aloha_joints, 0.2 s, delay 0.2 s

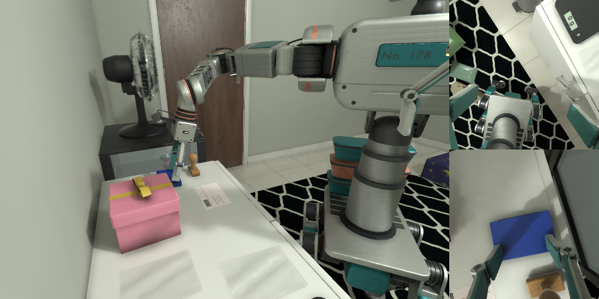R joints 93 107 -104 119 92 -83 90, 357 -659 34, 18 -21 -96, -76 -65 0, 76. L joints 118 6 -96 85 -100 108 -136, 494 -28 264, 0 0 -100, 0 -100 0, 144. Torso joints 255. Camera 928 -241 386, -86 -35 -38, -37 93 -2
[2.067, 0.101, -1.670, 1.489, -1.745, 1.889, -2.380, 1.00, 1.622, 1.874, -1.808, 2.078, 1.607, -1.450, 1.567, 0.52, 0.255]

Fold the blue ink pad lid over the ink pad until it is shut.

[2.067, 0.104, -1.669, 1.494, -1.746, 1.889, -2.377, 1.00, 1.641, 1.905, -1.722, 2.118, 1.702, -1.569, 1.588, 0.60, 0.255]
